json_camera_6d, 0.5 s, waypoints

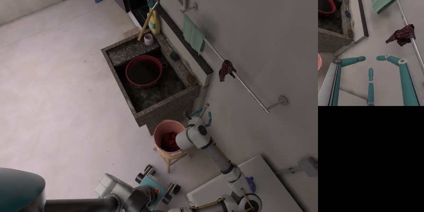R 265 20 1064, 49 -45 75, 84 -1 -55, 40, tips 0 -27 200, 23 13 199, -23 13 199. Base. Camera 2230, -9 -42 -90
{"arm": {"position": [0.265, 0.020, 1.064], "rotation": [-0.251, -0.895, -0.368, 0.835, -0.008, -0.550], "gripper": 0.040, "thumb": [0.000, -0.027, 0.200], "index": [0.023, 0.013, 0.199], "middle": [-0.023, 0.013, 0.199]}, "base": [0.000, 0.000, 0.000]}

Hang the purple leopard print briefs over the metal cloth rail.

{"done": true}
